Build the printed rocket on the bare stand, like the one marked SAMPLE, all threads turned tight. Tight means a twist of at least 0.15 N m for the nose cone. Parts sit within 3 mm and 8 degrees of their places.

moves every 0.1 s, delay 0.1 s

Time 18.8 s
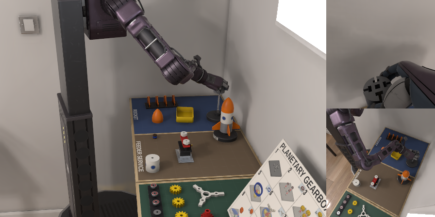C526 R567674677534567566589500455044t512513605i520569605m504570605r492535547l482535543e513625597

R499507500
hold
Ri497476495m500478494r500501500
hold
hold
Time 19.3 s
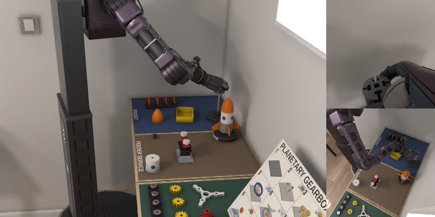C526 R567675677535566566589499455044t515512605i520569605m505570605r492535547l482535543e513626598

hold
hold
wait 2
R499500501
R499494501
R500488502
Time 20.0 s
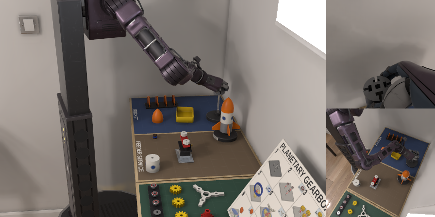C526 R567675677534567566589499455044t513513605i519569605m505570605r492536547l482535543e513626598

R499486501
R499490501
R499495501
hold
hold
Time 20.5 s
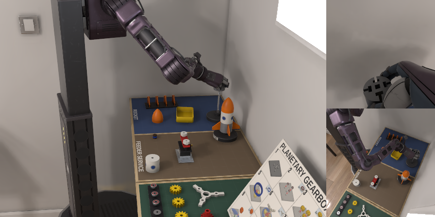C526 R567671677534567566589499455044t512513605i519569605m505570605r492536547l482535543e514625597

hold
R499504501
R499508501499500501500
R500510501
R500507501
